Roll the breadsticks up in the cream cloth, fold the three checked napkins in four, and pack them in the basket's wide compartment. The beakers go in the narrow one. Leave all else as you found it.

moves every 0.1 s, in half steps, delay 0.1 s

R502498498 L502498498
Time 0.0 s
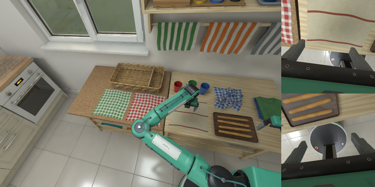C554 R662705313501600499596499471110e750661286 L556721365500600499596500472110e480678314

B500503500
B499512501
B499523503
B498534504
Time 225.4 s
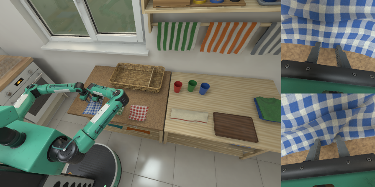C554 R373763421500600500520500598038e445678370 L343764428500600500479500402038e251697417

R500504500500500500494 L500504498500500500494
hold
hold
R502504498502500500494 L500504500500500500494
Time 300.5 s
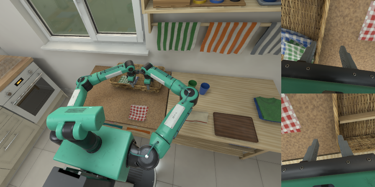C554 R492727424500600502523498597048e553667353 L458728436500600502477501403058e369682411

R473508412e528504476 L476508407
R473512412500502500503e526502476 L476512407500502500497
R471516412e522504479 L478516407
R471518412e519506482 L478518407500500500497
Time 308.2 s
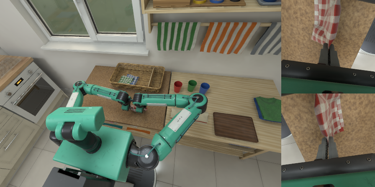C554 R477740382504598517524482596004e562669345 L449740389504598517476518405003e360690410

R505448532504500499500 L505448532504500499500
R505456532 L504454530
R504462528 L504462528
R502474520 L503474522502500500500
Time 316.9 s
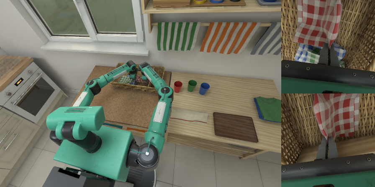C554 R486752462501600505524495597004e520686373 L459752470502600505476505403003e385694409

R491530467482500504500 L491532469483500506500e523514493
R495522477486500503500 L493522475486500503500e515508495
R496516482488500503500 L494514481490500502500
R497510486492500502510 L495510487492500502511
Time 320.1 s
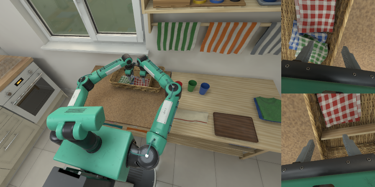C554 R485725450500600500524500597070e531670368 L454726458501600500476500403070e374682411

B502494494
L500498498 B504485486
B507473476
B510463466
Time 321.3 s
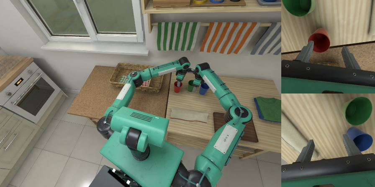C554 R600725407500600500557500582070e613670315 L573726426500600500443500418070e481682410

B511454457
B509462465
B507472474
B505483484
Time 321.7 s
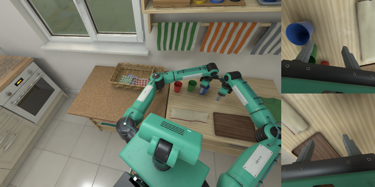C554 R631725386500600500566500575070e634670293 L606726407500600500435500424070e513682402

hold
hold
hold
hold
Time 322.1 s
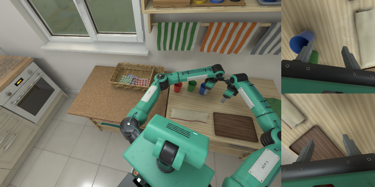C554 R632725384500600500566500575070e635670291 L608726406501600500434500425070e516682402

hold
hold
hold
R497498497 L495498497500500500503
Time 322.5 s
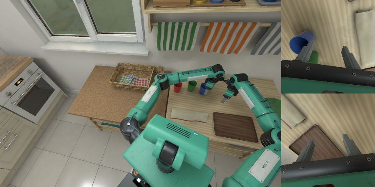C554 R633725384500600500566500575070e636670291 L609726406500600500434500425070e516682401

R499496488 L490498492500498500500
R501494475500502500500 L482498483500494500505
R501490457 L469500468500486500500
R503486438500504500500 L454504457500482500508
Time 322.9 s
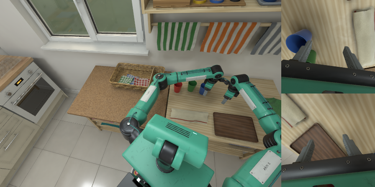C554 R633724379500600500567500574070e639670286 L605726402500600500438500421078e512683404

R504484423500504500500 L444508451500478500500
R503484418500504500500 L439512446500476500507
R505484417500506500500e532490428 L439516446498476500500e457516517
R505484417 L440520447498476502507
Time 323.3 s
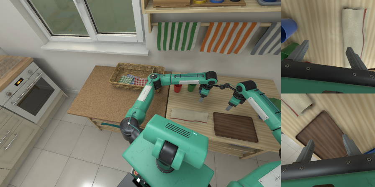C554 R634721362501600501570499572070e647668269 L592729391501600500453501412093e502687408

R504484415498504502500 L440526449498476502500
R504484415498506502500 L440532449498476500500
R505484417498506500500 L444538451498476500500
R503484420498504500500 L448544456500476500500
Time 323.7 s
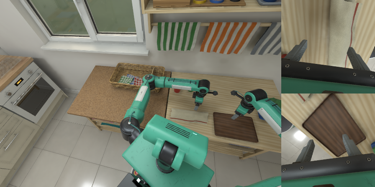C554 R636718343500600500572499569070e653667252 L580736380501600500470500405100e493693411

R504484423500504500500e510492432 L458550464500484502500
R503486430500504500500 L467550472498492502503
R501490449 L480538482
R502494469498502500500 L490526492
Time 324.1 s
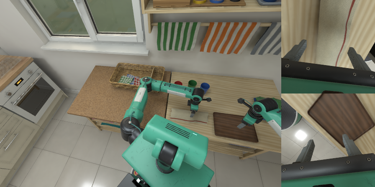C554 R637715329500600501574499567070e655666237 L573746374500600500478500402103e488699411

R499496488 L495512497
hold
R498498498
hold
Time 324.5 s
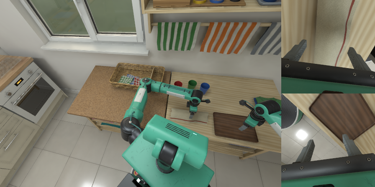C554 R637715327500600500575500567070e655666236 L572748373500600500478500402103e488700411

hold
hold
L500498500
hold
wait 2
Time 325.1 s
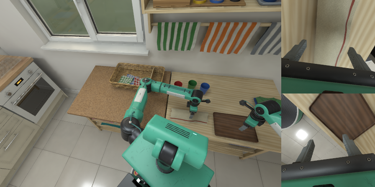C554 R637715327500600500575500567070e655666236 L573748373500600500478500403103e488700411

L498510500
L498522500
L498532500
L498538498
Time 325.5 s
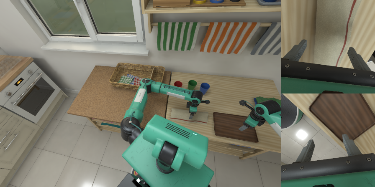C554 R637715327500600500575500567070e655666236 L573753374500600500478500403103e488702410

L498542498e499516496
L500540500
L500532500
L498524498
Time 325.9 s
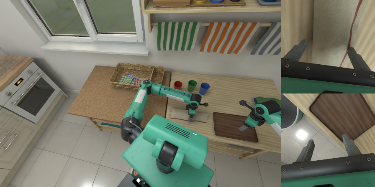C554 R637715327500600500575500567070e655666236 L573761374500600500478500403103e488705410

L498514498
hold
hold
L498498500500500498497
hold
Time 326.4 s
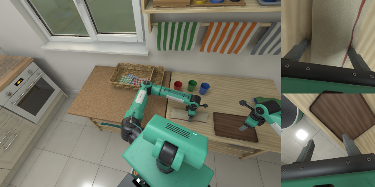C554 R637715327500600500575500567070e655666236 L573763373500600500478500403103e487707409

L498498498500500500497
hold
L498498498502500500497
L498498500
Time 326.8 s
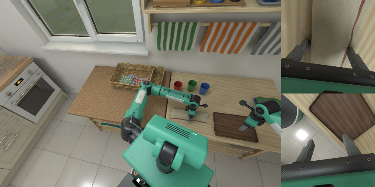C554 R637715327500600500575500567070e655666236 L573763373500600500478500403094e487707409

L498498500500500500497
hold
L498498498500500500497
hold
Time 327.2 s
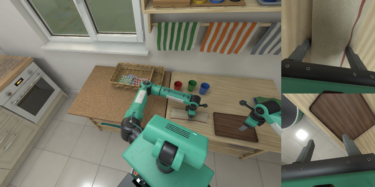C554 R637715327500600500575500567070e655666236 L572763374500600500478500403088e487706409

L500498500500500500497
L500498500
L498498498500500500497
L498498498
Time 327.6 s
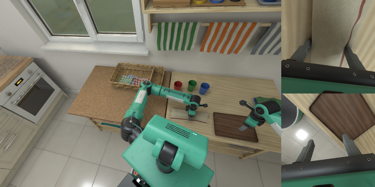C554 R637715327500600500575500567070e655666236 L573763373500600500478500403082e487706409

L498498500500500500497
hold
L498498498500500498497
hold
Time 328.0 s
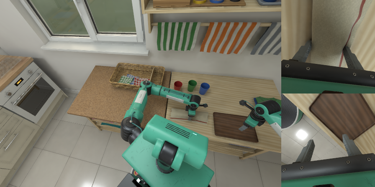C554 R637715327500600500575500567070e655666236 L573763374500600500478500403076e487706409

L498498498500500500497
hold
L500500500500500500497
hold
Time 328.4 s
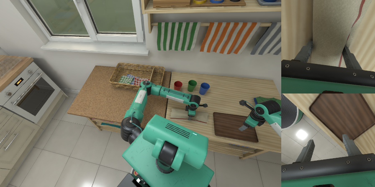C554 R637715327500600500575500567070e655666236 L572763373500600500478500403070e487707409

L498498498500500500497
hold
L498498500500500500497
hold
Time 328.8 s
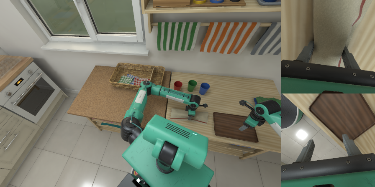C554 R637715327500600500575500567070e655666236 L572763373500600500478500403064e487707409

hold
L498498498502500500497
hold
L500500500500500500497
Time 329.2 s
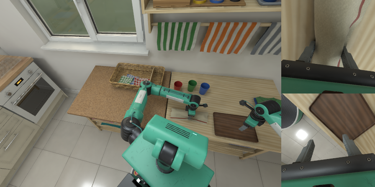C554 R637715327500600500575500567070e655666236 L572763373500600500478500403061e487706409

hold
L498498498500500500497
L498498498
L498498500500500498497
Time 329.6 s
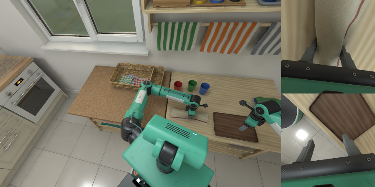C554 R637715327500600500575500567070e655666236 L573763373500600500478500402056e487706409

hold
L498500498500500500500
L500500498500500500497
hold
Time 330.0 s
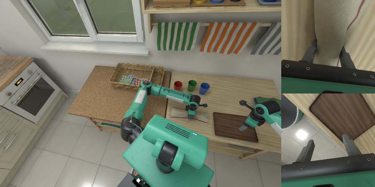C554 R637715327500600500575500567070e655666236 L573763373500600500478500402052e487707409

L498500498500500500497
hold
L498500498500500500497
hold
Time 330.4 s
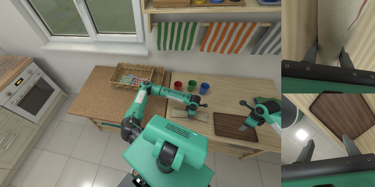C554 R637715327500600500575500567070e655666236 L573763373500600500478500402049e487706409

L498500500500500500497
hold
L498502500500500500497
hold
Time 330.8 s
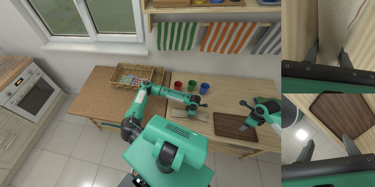C554 R637715327500600500575500567070e655666236 L573763373500600500478500403044e487707409

L498500498500500500497
hold
L498498500500500500497
hold
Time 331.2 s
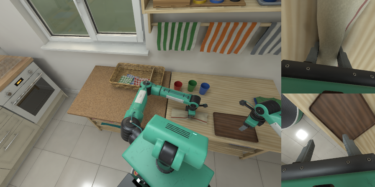C554 R637715327500600500575500567070e655666236 L572763373500600500478500403039e487707409

L498500498500500500497
hold
L498500498500500500497
hold
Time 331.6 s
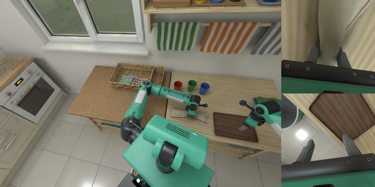C554 R637715327500600500575500567070e655666236 L573763373500600501478501402039e487706409

hold
hold
hold
L498494500
L498482500
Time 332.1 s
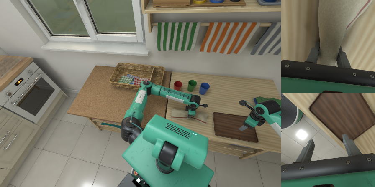C554 R637715327500600500575500567070e655666236 L572762374500600501478501403038e487706409

L498470500500500500497
L496460499500500500497
L494454501
L492454502500500500497
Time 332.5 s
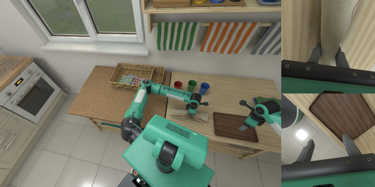C554 R637715327500600500575500567070e655666236 L572755374500600501478501403033e487703410

L492456502
L495458503500500500497e499474506
L495466503
L494478501500500500497
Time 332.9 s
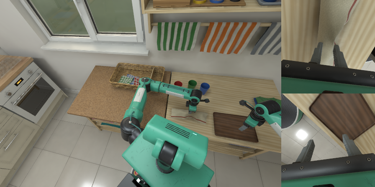C554 R637715327500600500575500567070e655666236 L571746375500600501478501403027e486698412

L496488499
L498496498500500500497
hold
L498498498500500500497
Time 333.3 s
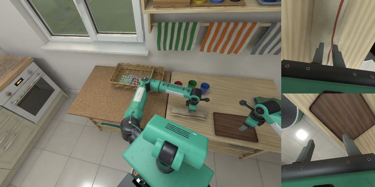C554 R637715327500600500575500567070e655666236 L571745374500600500478500403021e486697412

hold
L498498500500500500497
hold
L498498500500500500497
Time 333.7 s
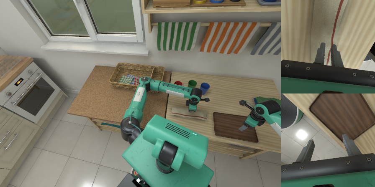C554 R637715327500600500575500567070e655666236 L571745375500600500478500403015e486697412

hold
L500498498500500500497
hold
L498498498500500500497
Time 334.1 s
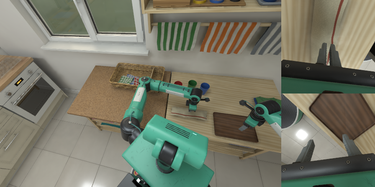C554 R637715327500600500575500567070e655666236 L571745374500600500478500403008e487697412

hold
R498498498500500500503 L498498500500500498508
R491500506500498500500 L494498501
R483502516500494500506 L486498503500500500521
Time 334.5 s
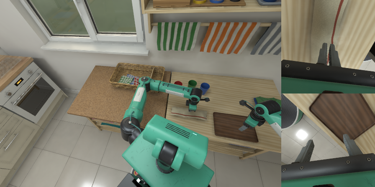C554 R636715327500600500574500567073e655666236 L570744375500600500478500403006e486697412

R470510533500486500500 L475498505
R457518548500478500508 L465498509500500500525
R447526558500474500500 L458498513
R444534565500472500509e488510576 L452498512500500500527
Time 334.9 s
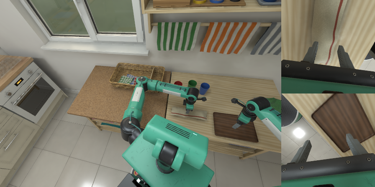C554 R628719337500600500563500577087e653668248 L563744377500600500478500403052e479697413

R446540565502470500500 L450500513
R448544562502470498508 L452504512500500500527
R450548562500470500500 L452506512
R452552561500470500500 L452508512500502500509
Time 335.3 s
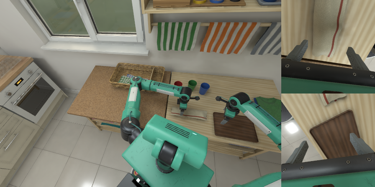C554 R617729352500600499544500590104e649672265 L553745380500600500478500403100e467697414

R455556557502472500500 L453510512
R458560552502472500500e471528566 L455512510
R463562547502478500500 L459516509
R470560539502490500503 L463520508
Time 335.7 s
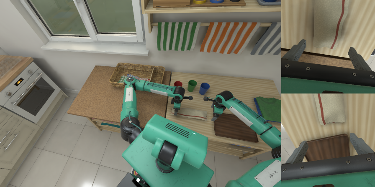C554 R607743364500600500524500597104e643679279 L543748383500600500477500403106e456697414

R479548525502496500500 L475518505
R488530511 L486512503
R494516501
L499500496
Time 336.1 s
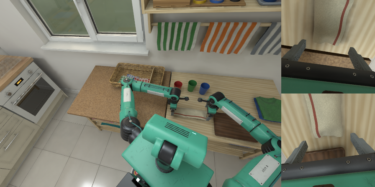C554 R604751368500600500523500597107e641684283 L539752384500600500477500403106e451698413

hold
L500498498
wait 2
R502498498
hold
R502498498
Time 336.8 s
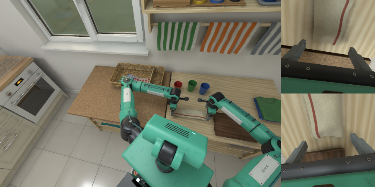C554 R604751368500600500523500597107e641684283 L539752384500600500477500403106e451698413

hold
hold
R500506498 L502508498
R500516498 L502516500
R498526498 L502524500
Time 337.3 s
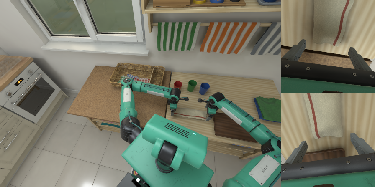C554 R604753368501600500523500597107e641685283 L539754384500600500477500403106e451699413

R498532498500500500497 L504530501
R498534498 L504534501
R498532500e495516505 L504532499
R498526498e495510507 L504526499e506504501
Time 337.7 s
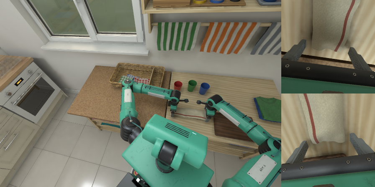C554 R604760369500600500523500597104e640689284 L540761384500600500477500403106e452703413

R498518498 L502520500e506502501
R500508498 Le504504499
hold
L500498498
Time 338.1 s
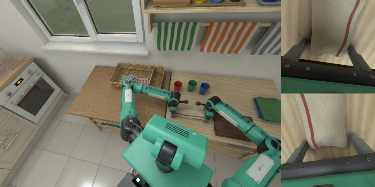C554 R604763369500600500523500597104e639690284 L540764385500600500477500403106e452703413

hold
hold
R500498498500500500489 L500498498500500500488
hold
L502498498
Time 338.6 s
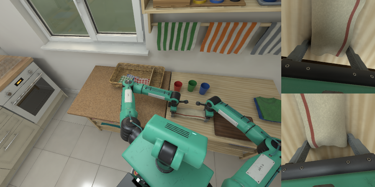C554 R604763369500600500523500597093e639690285 L540764385500600500477500403094e452703413

hold
hold
R500498498500500500490 L499498496500500500489
hold
